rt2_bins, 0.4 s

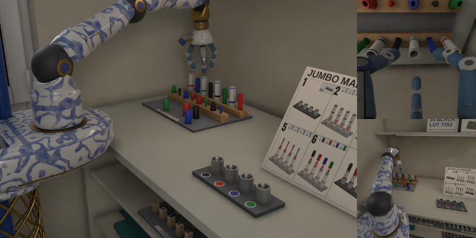R 703 162 151, 9 4 -99, 53 85 8, 61, tips 0 -39 146, 33 19 146, -33 19 146. Base. Camera -291 -1138 522, 53 78 -34, 83 -56 -1

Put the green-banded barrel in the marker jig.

0 132 125 103 128 128 128 165 128 133 128 124 126 128 132 126 128 128 128 128
